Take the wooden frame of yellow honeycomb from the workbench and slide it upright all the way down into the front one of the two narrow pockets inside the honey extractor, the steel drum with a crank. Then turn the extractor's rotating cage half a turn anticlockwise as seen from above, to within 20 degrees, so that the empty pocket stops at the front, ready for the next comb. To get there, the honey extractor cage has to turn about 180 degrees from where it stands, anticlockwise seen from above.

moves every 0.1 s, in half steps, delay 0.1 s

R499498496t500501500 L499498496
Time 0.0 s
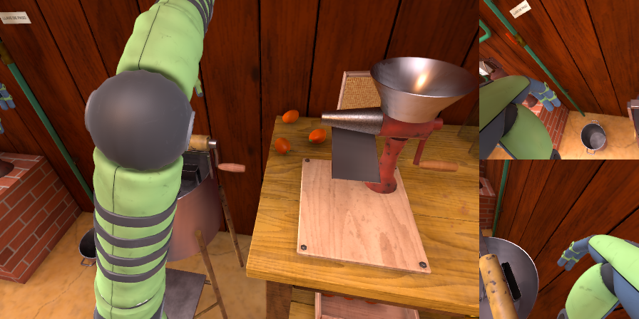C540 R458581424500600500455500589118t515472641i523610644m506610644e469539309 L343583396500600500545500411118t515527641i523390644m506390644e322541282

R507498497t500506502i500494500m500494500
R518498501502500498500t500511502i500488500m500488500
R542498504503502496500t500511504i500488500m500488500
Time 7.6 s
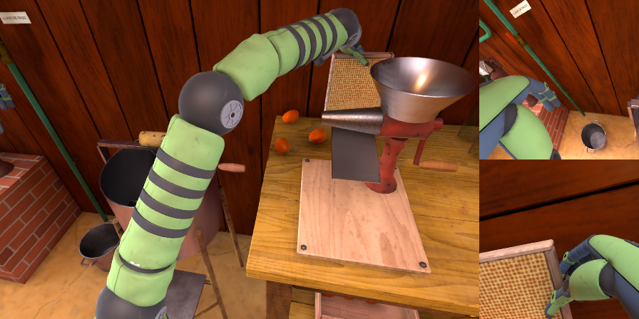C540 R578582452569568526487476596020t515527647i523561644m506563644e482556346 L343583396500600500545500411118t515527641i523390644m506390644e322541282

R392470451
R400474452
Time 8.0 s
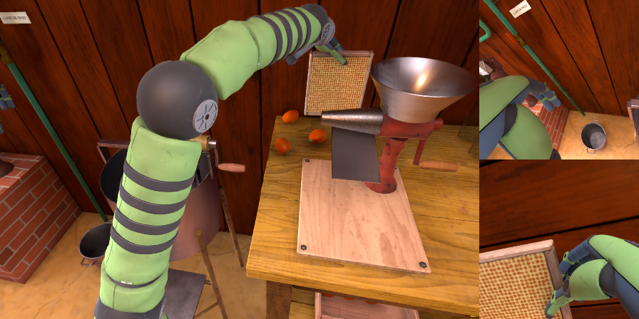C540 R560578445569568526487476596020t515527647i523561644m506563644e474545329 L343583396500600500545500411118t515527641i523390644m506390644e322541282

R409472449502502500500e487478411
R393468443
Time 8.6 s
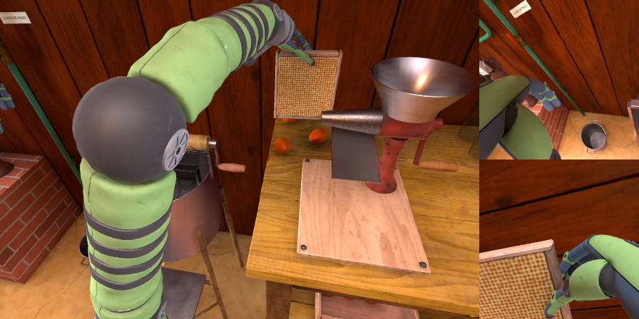C540 R534571431569567526487475596020t515527647i523561644m506563644e468539304 L343583396500600500545500411118t515527641i523390644m506390644e322541282

R371470430
R371474431502502500500
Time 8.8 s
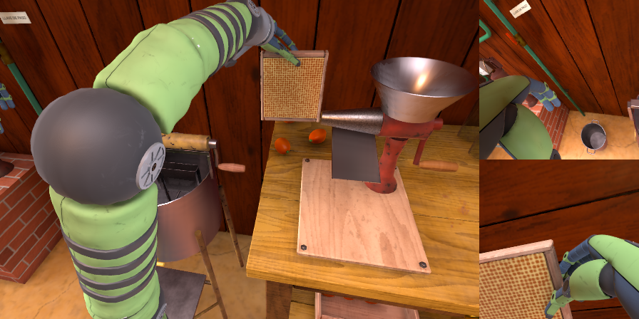C540 R526570427569567526487475596020t515527647i523561644m506563644e464537296 L343583396500600500545500411118t515527641i523390644m506390644e322541282

R371478433
R368482435
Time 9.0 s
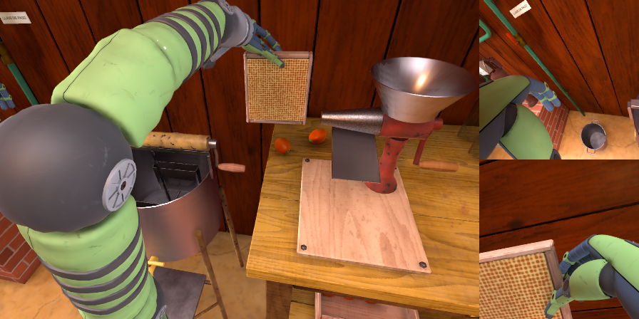C540 R513567420569567526488475596020t515527647i523561644m506563644e459537289 L343583396500600500545500411118t515527641i523390644m506390644e322541282

R366488437
R366494439
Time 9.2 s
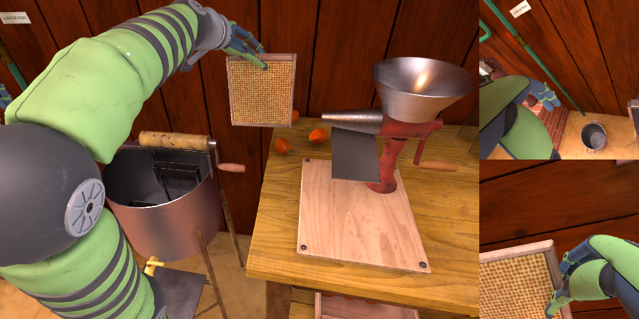C540 R502566415569567527488474596020t515527647i523561644m506563644e455537283 L343583396500600500545500411118t515527641i523390644m506390644e322541282

R365502441502502500500e441508438
R365508445e440510444
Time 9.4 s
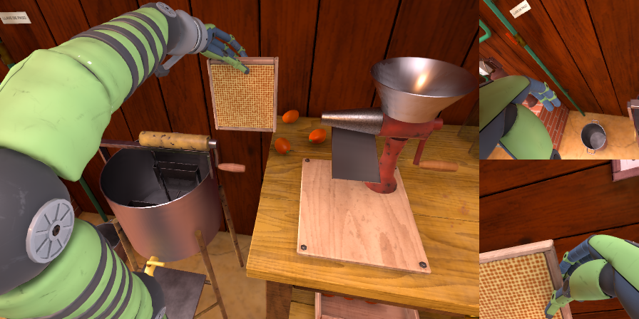C540 R491566410569567527488474596020t515527647i523561644m506563644e451538277 L343583396500600500545500411118t515527641i523390644m506390644e322541282

R364518451
R363526455
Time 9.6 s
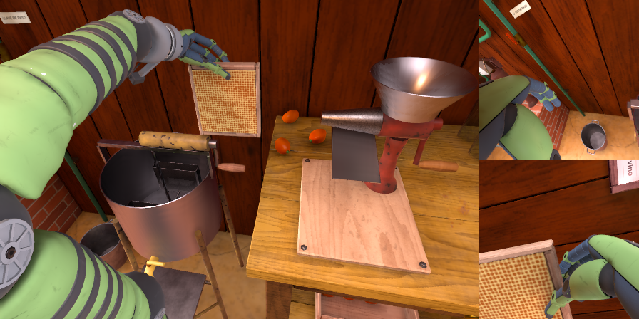C540 R482567407570567527489473596020t515527647i523561644m506563644e445538272 L343583396500600500545500411118t515527641i523390644m506390644e322541282

R364536461
R365542467
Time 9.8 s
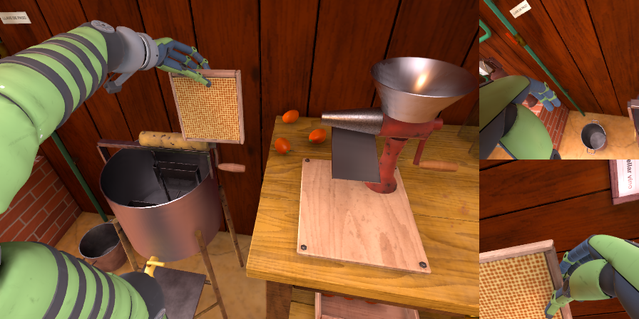C540 R468570403570566527489473596020t515527647i523561644m506563644e441539268 L343583396500600500545500411118t515527641i523390644m506390644e322541282

R368550474
R372558478
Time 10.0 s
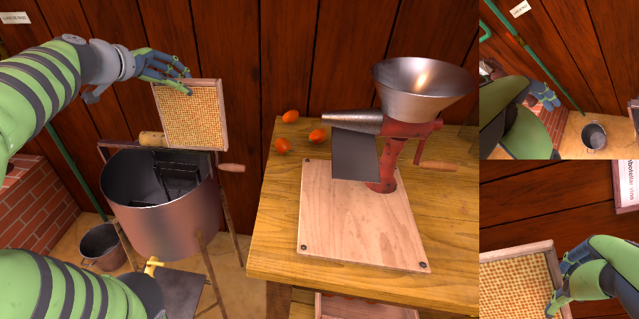C540 R457574400570566527489473596020t515527647i523561644m506563644e436540266 L343583396500600500545500411118t515527641i523390644m506390644e322541282

R375566481
R377572485502500500500e428506505
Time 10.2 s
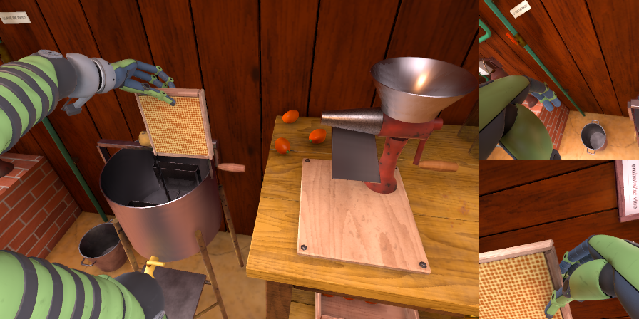C540 R446579399570566527489473596020t515527647i523561644m506563644e432541266 L343583396500600500545500411118t515527641i523390644m506390644e322541282

R380578488t505537494i496473488
R384582492
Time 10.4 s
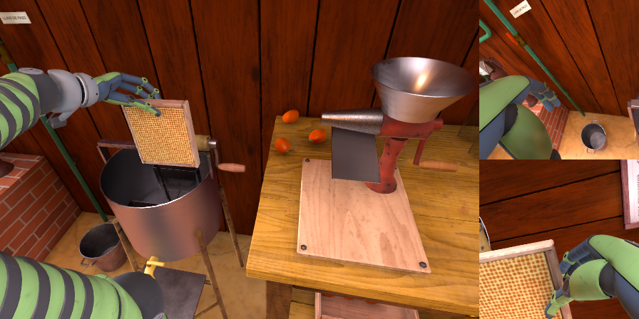C540 R436585398570566527489473596020t515527647i523561644m506563644e427541266 L343583396500600500545500411118t515527641i523390644m506390644e322541282

R391590495e436502533
R399598497e449496545
